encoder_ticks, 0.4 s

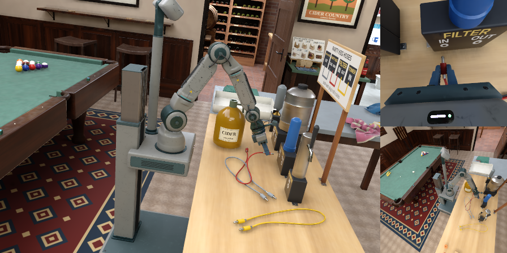R joints -24 24 -15 127 16 1 -4, 557 72 56, 50 0 -87, -1 -100 0, 15. Torso joints 448. Base. Camera 254 -1494 797, -7 92 -39, 99 12 11
1776,2319,1874,3488,2236,2062,1998,15,448,0,0,2048

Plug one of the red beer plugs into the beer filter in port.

1793,2327,1883,3471,2233,2071,1994,0,448,0,0,2048
